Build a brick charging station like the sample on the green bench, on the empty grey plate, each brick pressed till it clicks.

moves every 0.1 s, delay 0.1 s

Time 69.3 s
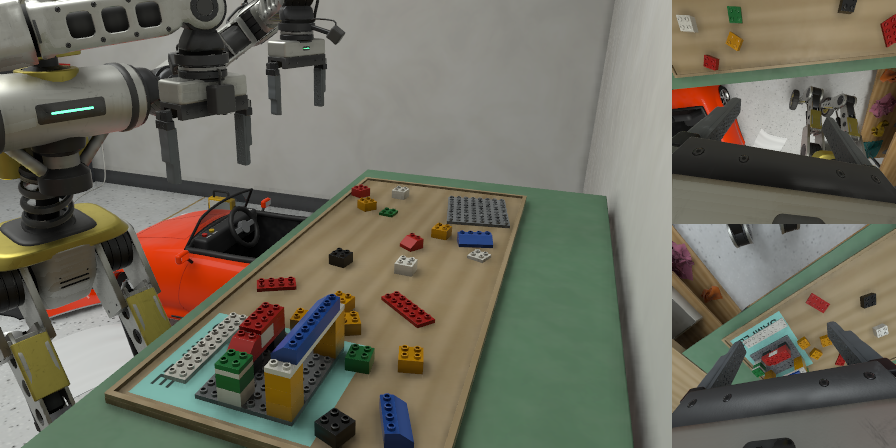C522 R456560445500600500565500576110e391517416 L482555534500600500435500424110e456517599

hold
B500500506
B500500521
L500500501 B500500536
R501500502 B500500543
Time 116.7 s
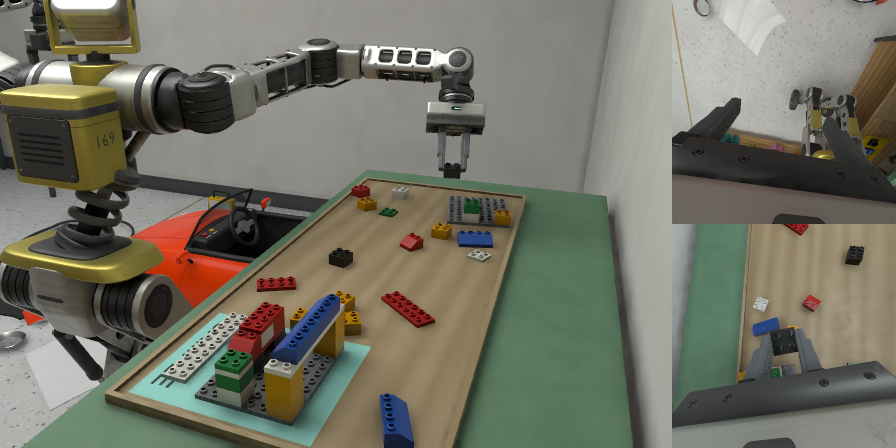C522 R557580519490582443401499517030e493535568 L327555621500600500594500465110e275517574

B551500492
B556499491
B554499491
B545500493
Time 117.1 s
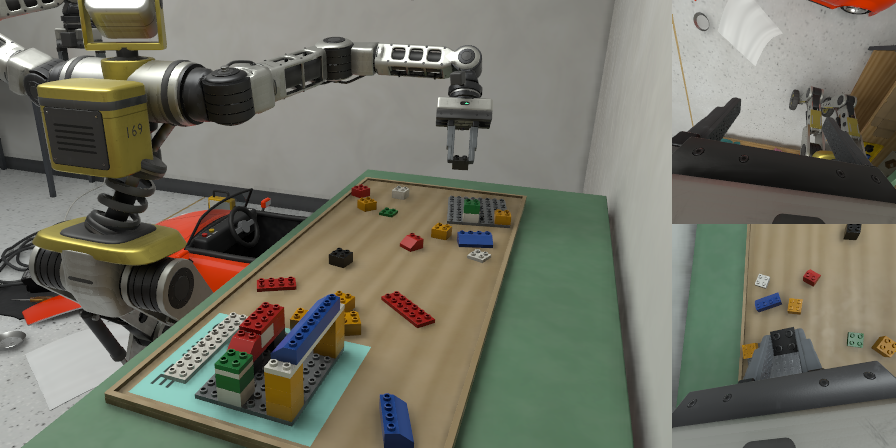C522 R566581536488581443402499519030e502535586 L338555644500600500593500463110e285517598

B531500495
B515500498
hold
hold
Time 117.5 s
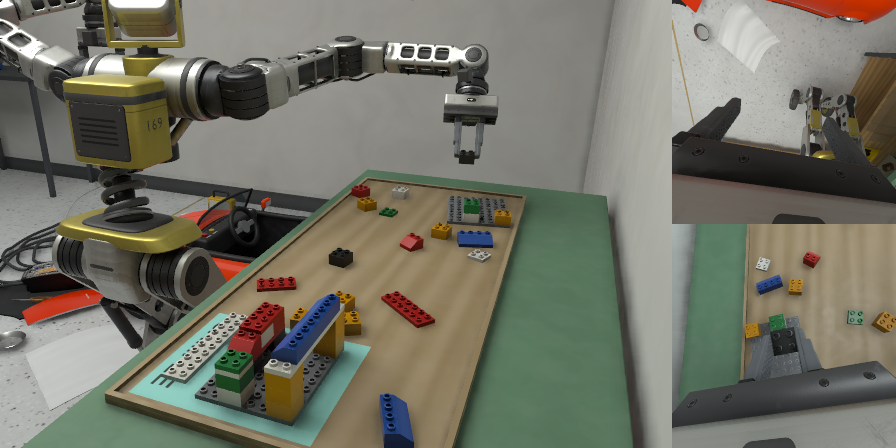C522 R569581542488581443402499520030e506535593 L343555652500600500593500462110e289517607

hold
hold
hold
hold
R500506500
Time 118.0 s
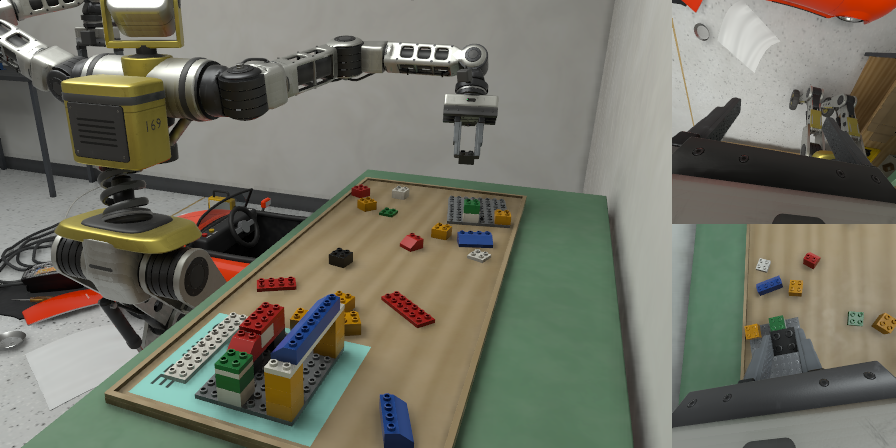C522 R568581542488581443402499520030e506535593 L342555652500600500593500462110e288517606

R501515500
R501532499
R501546499
R500548500
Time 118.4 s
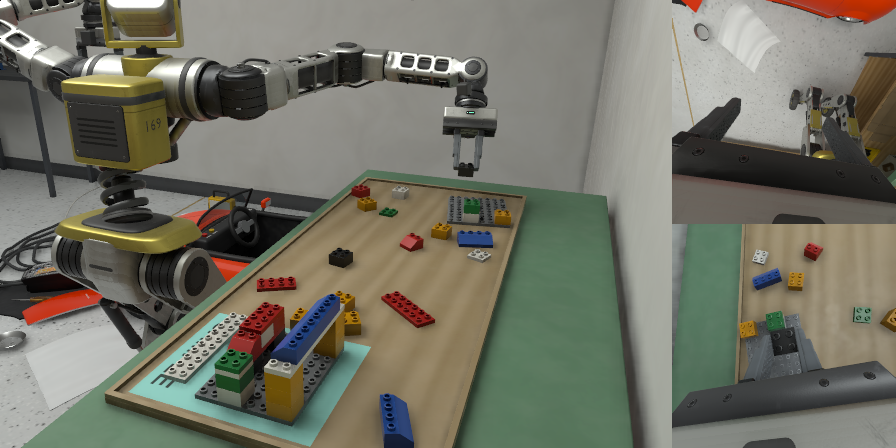C522 R569593542487581443402499520030e507542593 L342555652500600500593500462110e288517607

R501540500
R501525500
R500512500
R500505500
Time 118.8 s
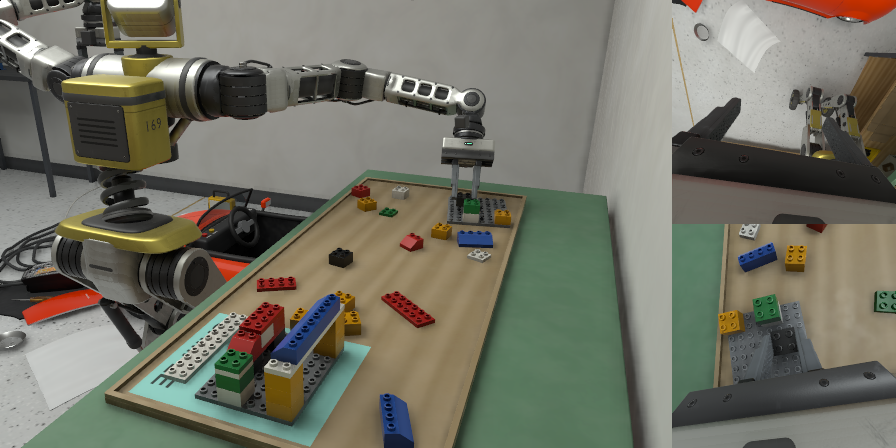C522 R569605542488581443402499520030e507549593 L342555652500600500593500462110e288517607

R500502500
hold
R500500500
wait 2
R500502501500500499500
R500504501
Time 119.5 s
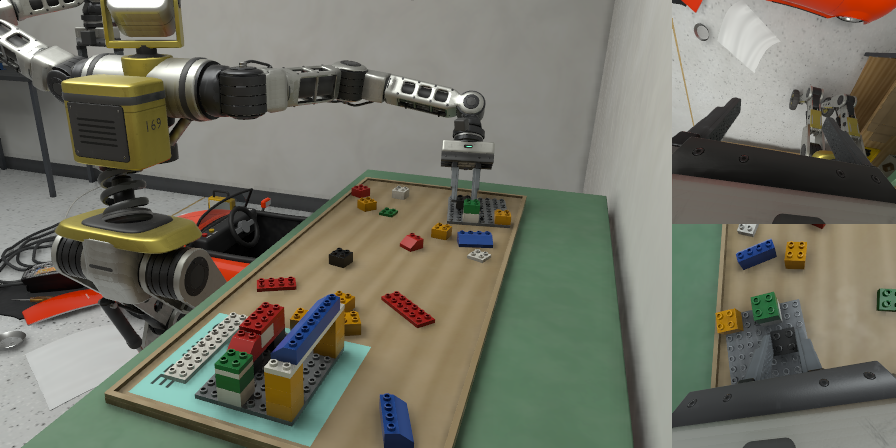C522 R569606542488581443402499520030e507549593 L342555652500600500593500462110e288517607

R499505501
R500506500
R500509498
R500514497
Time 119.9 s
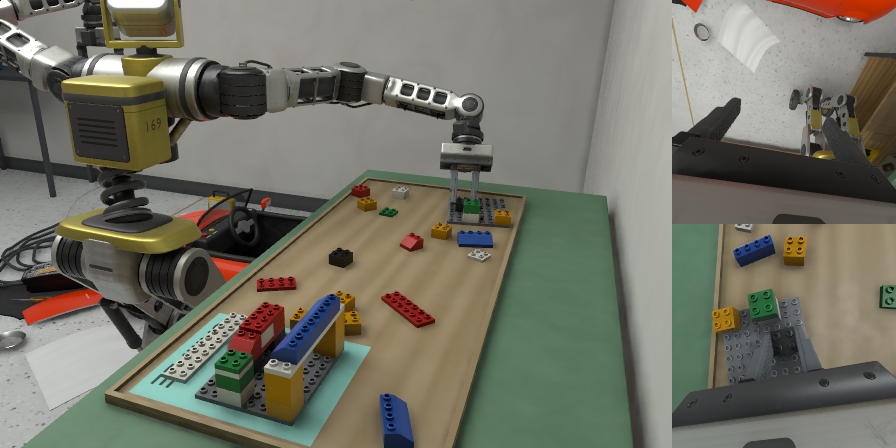C522 R569607542488581443402500520030e507550593 L342555652500600500593500462110e288517607

R499516496
hold
R500511498
R500507500
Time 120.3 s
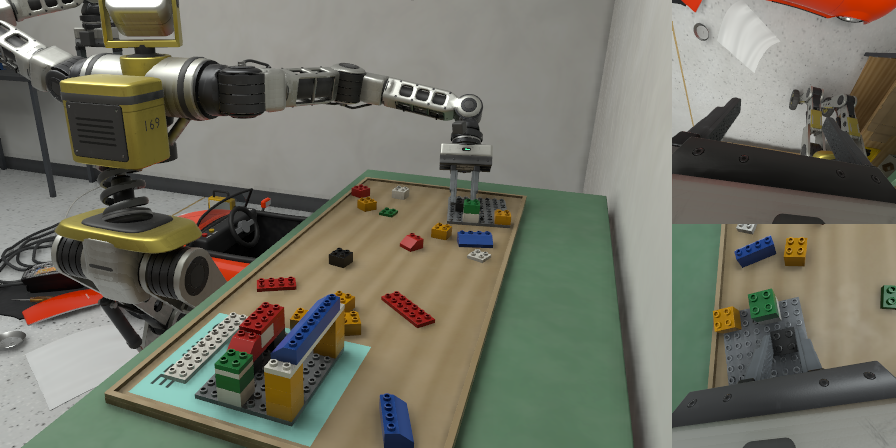C522 R569607542489581442402501519030e507551593 L341555652500600500593500462110e288517607

R500506500
hold
hold
R500511497
R499516496
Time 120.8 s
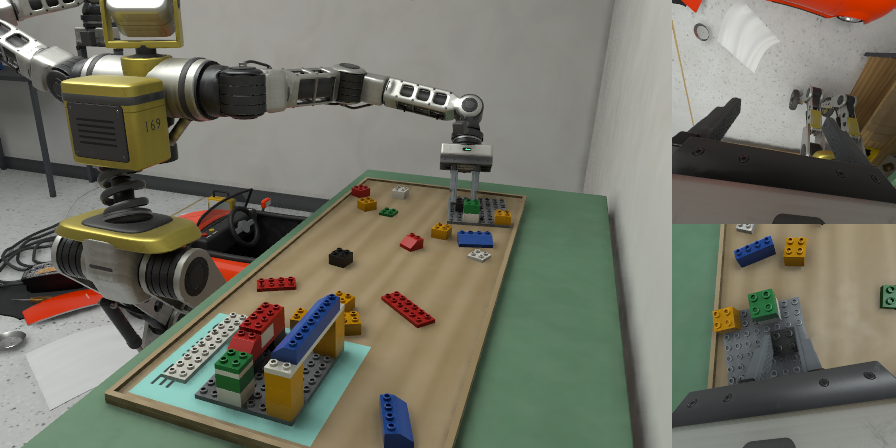C522 R569607542489581442402500520030e507551593 L342555652500600500593500462110e288517607

R499518496
hold
R500513498e501501499
R500507500e500496500
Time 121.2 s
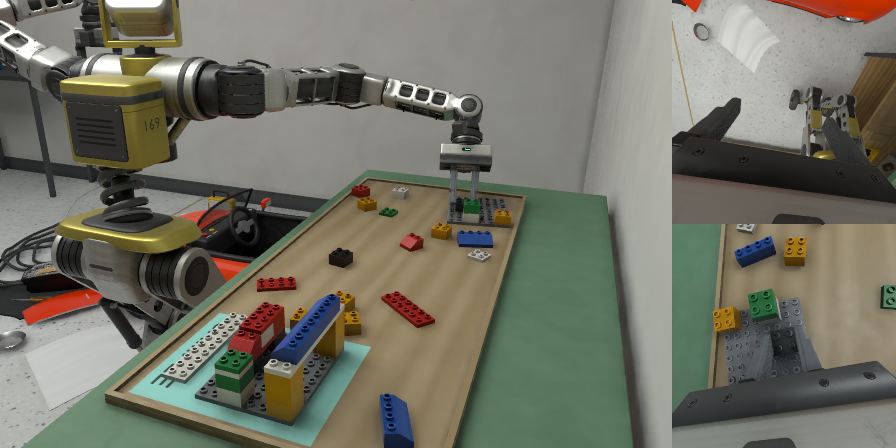C522 R569607542489581442402501520030e507551593 L341555652500600500593500462110e288517607

R500506500
hold
hold
R500505499501500500514
